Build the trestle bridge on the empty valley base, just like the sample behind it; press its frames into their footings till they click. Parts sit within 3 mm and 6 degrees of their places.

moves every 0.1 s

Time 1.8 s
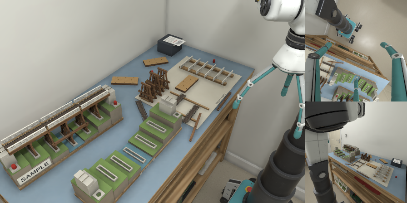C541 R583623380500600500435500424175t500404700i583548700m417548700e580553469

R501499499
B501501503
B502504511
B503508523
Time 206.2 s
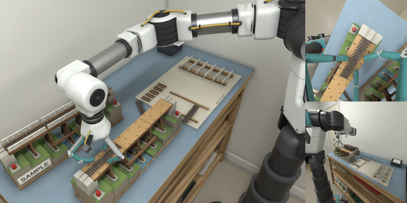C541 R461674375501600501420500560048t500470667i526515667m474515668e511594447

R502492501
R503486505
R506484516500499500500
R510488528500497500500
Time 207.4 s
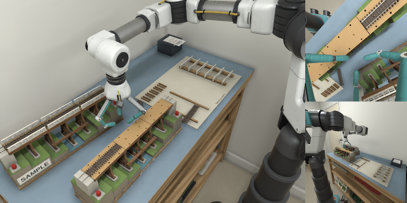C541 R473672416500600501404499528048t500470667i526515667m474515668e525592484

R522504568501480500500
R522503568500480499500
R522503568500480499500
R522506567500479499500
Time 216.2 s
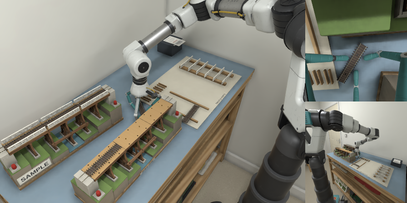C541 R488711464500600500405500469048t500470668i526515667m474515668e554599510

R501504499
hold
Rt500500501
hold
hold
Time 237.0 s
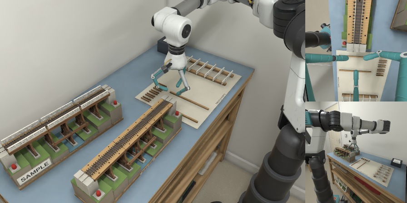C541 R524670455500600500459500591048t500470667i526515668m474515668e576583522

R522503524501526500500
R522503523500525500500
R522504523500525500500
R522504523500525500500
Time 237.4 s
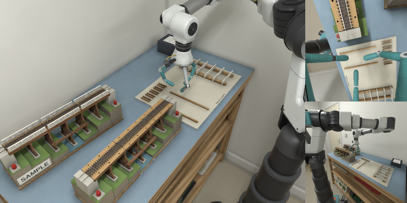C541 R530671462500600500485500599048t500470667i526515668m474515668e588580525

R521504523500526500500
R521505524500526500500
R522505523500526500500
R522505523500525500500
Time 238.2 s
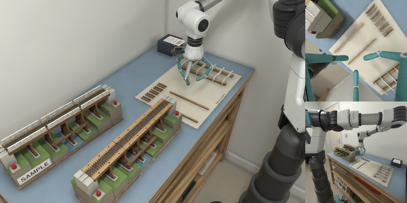C541 R543675478500600500541500591048t500470667i526515668m474515668e610572526

R522505523500526500500
R521505524500525500500
R521505524500525500500
R521505523500525500500
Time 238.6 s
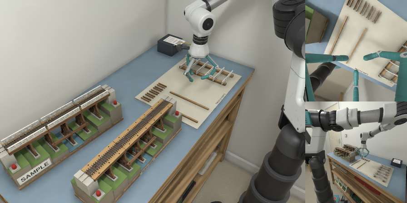C541 R550677486501600500565500576048t500470667i526515668m474515668e620568525

R521505523500526500500e531490493
R521505523500526500500e529493492
R521505523501526500500
R521505523501525500500
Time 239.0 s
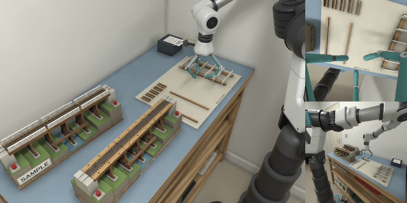C541 R557679493500600500583500555048t500470667i526515668m474515668e629565523

R521504523501525500500
R521505523500525500500
R521505523500525500500
R521505523500526500500e523496491
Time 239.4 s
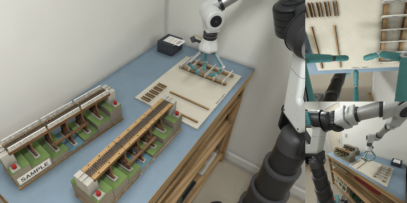C541 R563681501500600500595500530048t500470667i526515668m474515668e636562520

R521505523500526500500e522497491
R521504524501526500500e522498491
R521505524501525500500
R521505523500525500500
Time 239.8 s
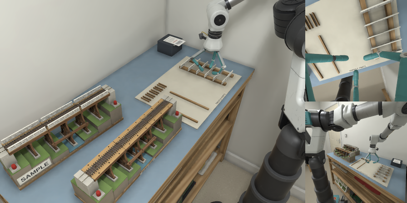C541 R570683509500600500600500502048t500470667i526515668m474515668e643561517

R520505523500525500500
R521505523500526500500
R520505523501526500500e514501493
R520505523501526500500e514502493
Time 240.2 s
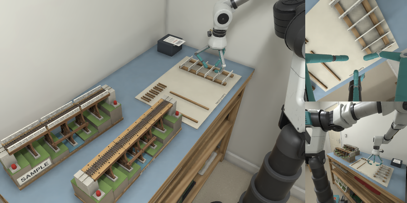C541 R576685516500600500597500474048t500470667i526515668m474515668e649560514

R521505523501525500500e514503493
R522505524500525500500e513503493
R523506526500523500500e513503493
R524507528500521500500e511505494
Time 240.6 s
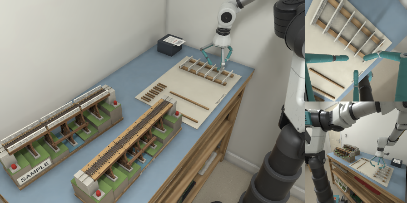C541 R583687525500600500586500449048t500470667i526515668m474515668e653560511

R525509529500516500500e510506495
R523510527501511500500e507508497
R517512520501506500500
R510512511
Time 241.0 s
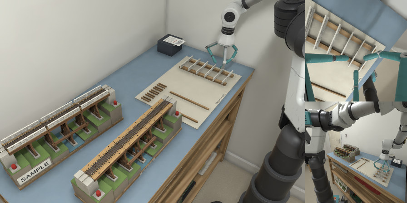C541 R590690533500600500579500439048t500470667i526515668m474515668e657561509

R504509504
hold
R500502499
hold
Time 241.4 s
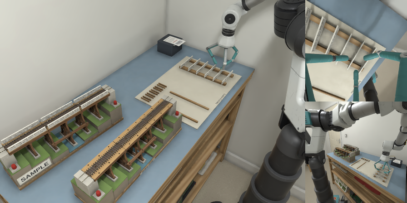C541 R591692534500600500579500439048t500470667i526515668m474515668e657562510

hold
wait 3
R498498498
hold
R497498498
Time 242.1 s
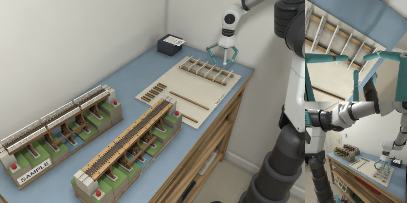C541 R591692534500600500579500439048t500470667i526515668m474515668e656562510

R498499498
hold
hold
Rt500504505i495497504m505497504
hold
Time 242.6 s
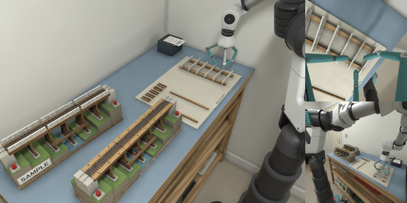C541 R591692534500600500579500439046t500470669i525514669m474515669e656562510

Ri495497504m505497504
Rt500504504i495497503m505497503
Rt500504504i494497503m506497503
Rt500504504i494497503m506497503
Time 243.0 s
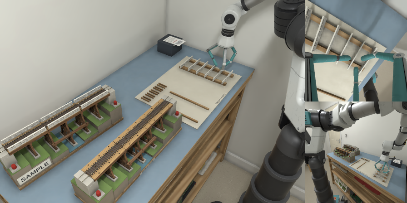C541 R591692534500600500579500439032t500476675i518510674m481510674e656562510

Rt500504504i494497503m506497503
Rt500504504i494497503m506497503
Rt500504504i494497503m506497503
Rt500505504i494496503m506497503
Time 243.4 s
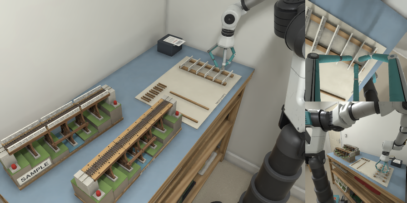C541 R591692534500600500579500439018t500481680i511507678m489507678e656562510

Rt500505504i494496503m506496503
Rt500505503i496497503m504497503
Rt500505503i499500503m501499503
Rt500505503i502501504m498501504
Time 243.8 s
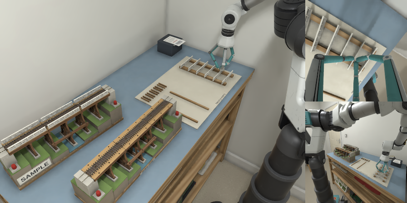C541 R591692534500600500579500439005t500487685i506503682m494503682e656562510

Rt500505503i503502504m497502504
Rt500505503i503502504m497502504
Rt500505503i504502504m497502504
Rt500505503i504502504m497502504
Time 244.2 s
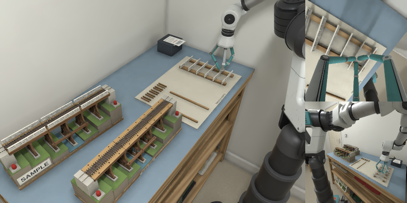C541 R591692534500600500579500439008t500494689i510506687m490506688e656562510

Rt500504503i504502504m496502504
Rt500500503i504502504m496502504
Rt500497504i504502504m496503504
Rt500495504i504502503m496503503
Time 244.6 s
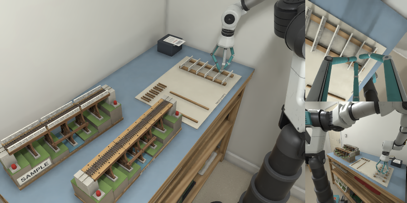C541 R591692534500600500579500439015t500495694i516509693m484509693e656562510

Rt500495504i504503503m495503503
Rt500494504i505503503m495502503
Rt500495503i504503503m496502503
Ri504502503m496502503
